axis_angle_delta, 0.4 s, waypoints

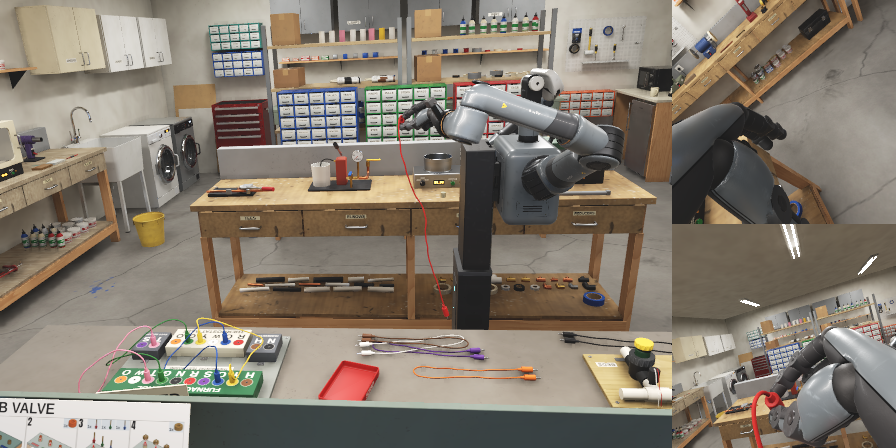R -342 -400 653, -80 46 -39, 27 85 46, 0, tips 15 35 123, 24 58 125, 6 45 63, -14 43 57. L 332 635 359, 0 0 -100, -100 0 0, 96, tips 17 13 122, 29 -106 123, 6 -107 125, -18 -107 121. Base. Camera -338 -1757 868, -13 93 -33, 99 12 -5

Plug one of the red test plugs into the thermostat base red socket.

right position: 0.0 0.0 0.0; rotation: -0.95 -0.29 0.13 0.1; gripper: 0.0; thumb: 0.6 1.7 -0.6; index: -0.2 -1.7 -0.7; middle: 0.0 0.0 0.0; ring: 0.0 -0.1 0.1
left position: 0.0 0.0 0.0
